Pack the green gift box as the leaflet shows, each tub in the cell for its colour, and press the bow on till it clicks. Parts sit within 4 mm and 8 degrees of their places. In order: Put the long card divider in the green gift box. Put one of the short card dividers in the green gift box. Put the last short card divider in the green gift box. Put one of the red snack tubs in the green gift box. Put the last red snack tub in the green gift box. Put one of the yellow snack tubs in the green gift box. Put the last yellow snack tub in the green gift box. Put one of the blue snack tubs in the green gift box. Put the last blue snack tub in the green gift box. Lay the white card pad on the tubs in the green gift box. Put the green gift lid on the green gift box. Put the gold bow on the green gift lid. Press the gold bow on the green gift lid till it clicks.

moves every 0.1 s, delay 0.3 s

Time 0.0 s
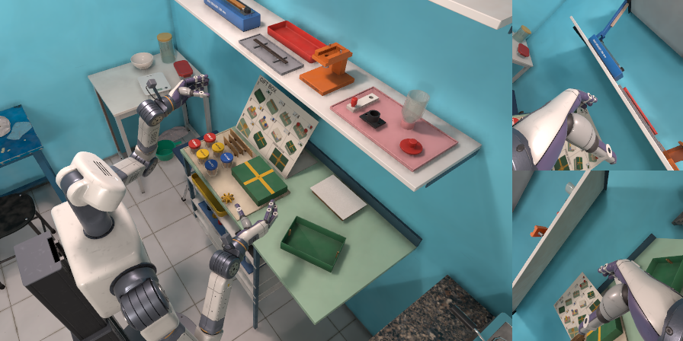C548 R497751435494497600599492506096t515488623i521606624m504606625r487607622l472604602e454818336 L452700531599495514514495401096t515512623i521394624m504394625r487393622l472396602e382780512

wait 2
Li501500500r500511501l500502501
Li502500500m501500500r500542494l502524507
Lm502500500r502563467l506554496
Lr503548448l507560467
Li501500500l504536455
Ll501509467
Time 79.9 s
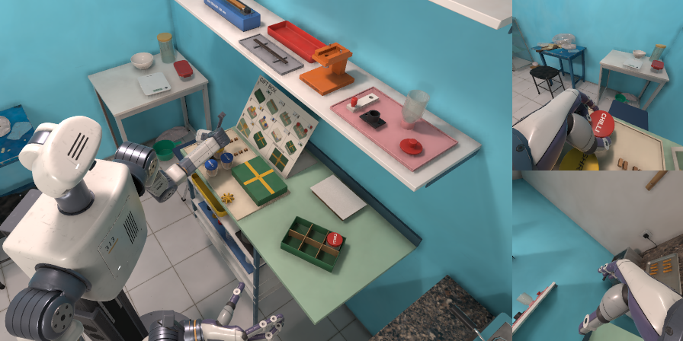C548 R500711336568497574573492432096t515488623i521606624m504606625r487607622l472604602e399778298 L443802574516577562597500475037t515489625i515419625m506456574r490459566l478461560e409773474

Lt501486499i501514499m500500497r500500497
Lm500500497r500500497l501500498
Lm500500497r500500497l500500498
L500498500
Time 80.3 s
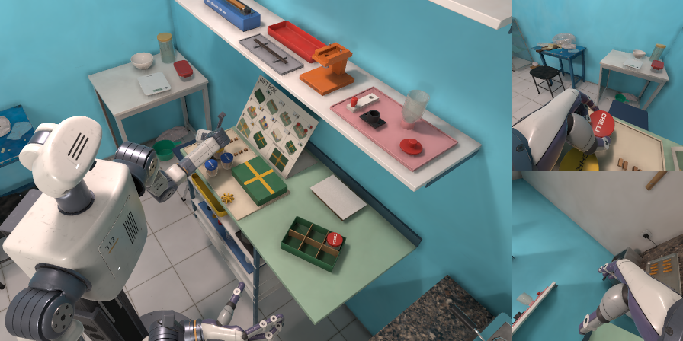C548 R500711336568497574573492432096t515488623i521606624m504606625r487607622l472604602e399778298 L443802574516577562597501475035t515488624i516421626m506456571r490459563l479460557e409773474

L500486500i501514498m500500497r500499497l500499498
L501472500e496497506
L503458495500502500500m500500497r500499498l500499498e495496507
L507453489500504500500e495497505
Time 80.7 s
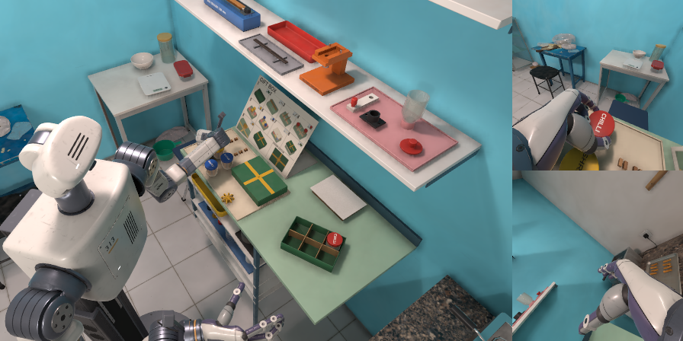C548 R500711336568497574573492432096t515488623i521606624m504606625r487607622l472604602e399778298 L444802574516577562597500475035t515488625i515421626m506456567r490460560l479460555e409773474

L513455479500507500500
L520464470500511500500i501513498m500499499r500499499l500499499
L525477462500514500500
L528487457500515500500e490507485
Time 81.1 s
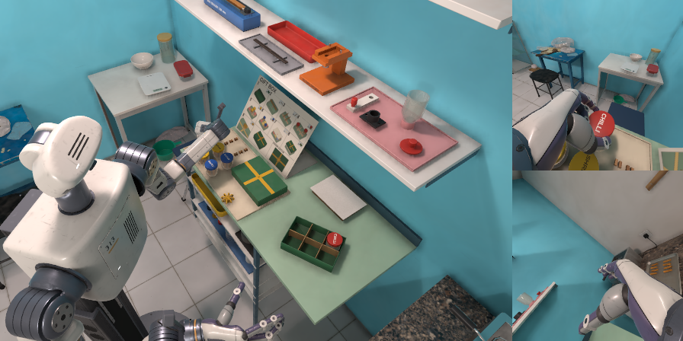C548 R500711336568497574573492432096t515488623i521606624m504606625r487607622l472604602e399778298 L445786572517577562596500472035t515488625i515421626m506456564r490458557l478459552e407772476

L529496455500516500500e489507484
L529499455500517500500e490507483
L530501455500517500500e491506484
L530501455500516500500e493505485
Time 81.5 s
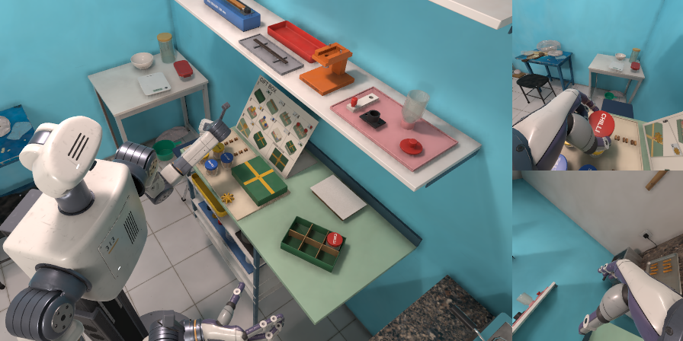C548 R500711336568497574573492432096t515488623i521606624m504606625r487607622l472604602e399778298 L455775557529576558589501455035t515488625i515421625m506455563r490458556l478458551e404774472

L530501455500516500500e494504487
L530500455499517500500e496503489
L530500456499517500500e497503490
L530500456500517499500e499503492
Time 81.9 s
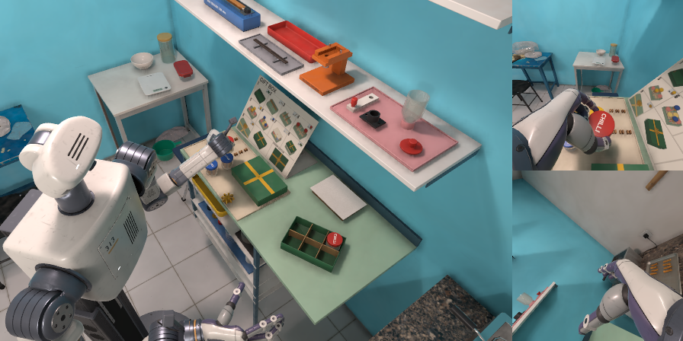C548 R500711336568497574573492432096t515488623i521606624m504606625r487607622l472604602e399778298 L468775537541576549576501435035t515488625i515421625m506455563r490458556l478458551e400777465

L530501456500516499500e501503493
L530500455499516500500e504502494
L530499456499517500500e506502496
L530500456500517500500e507502496
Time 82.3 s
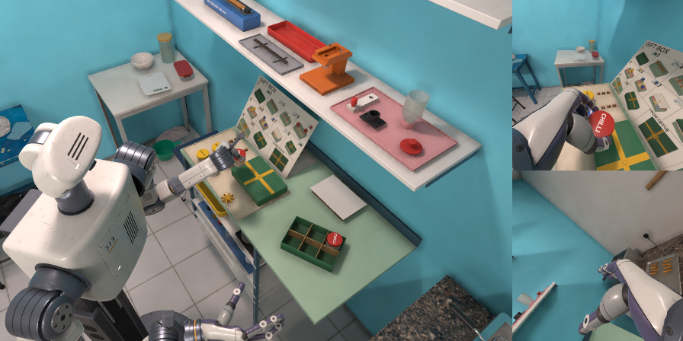C548 R500711336568497574573492432096t515488623i521606624m504606625r487607622l472604602e399778299 L481775517552576538558501419035t515488625i515421625m506455563r490458556l478458551e399778461

L530500456500517500500e509503497
L530500456500516499500e511502497
L530500457500516500500e513502497
L530500456499517500500e515502497
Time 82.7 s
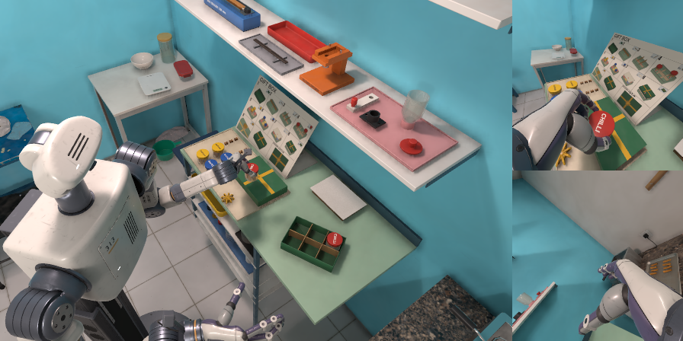C548 R500711336568497574573492432096t515488623i521606624m504606625r487607622l472604602e399778298 L494775497559577524537501407035t515488625i515421625m506455563r490458556l478458551e402779459

L530500456499517500500e517502497
L531500456500517500500e519501496
L531500457500516500500e520501496
L530501456499516500500e521500495
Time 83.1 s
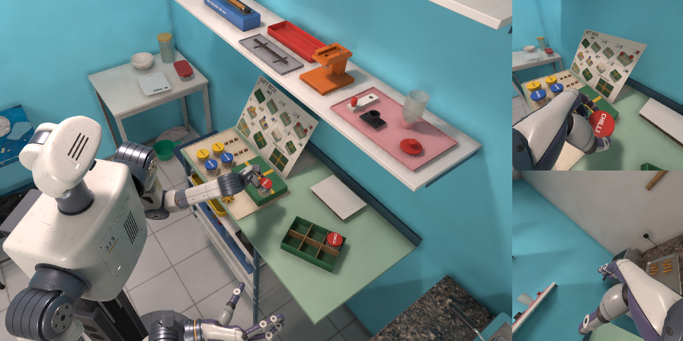C548 R500711336568497574573492432096t515488623i521606624m504606625r487607622l472604602e399778298 L507775478564577509513501401035t515488625i515421625m506455563r490458556l478458551e408780457

L530502456499516500500e520500495
L530505457500516499500e519500494
L528513461500515499500e514500495
L523521467499513500500
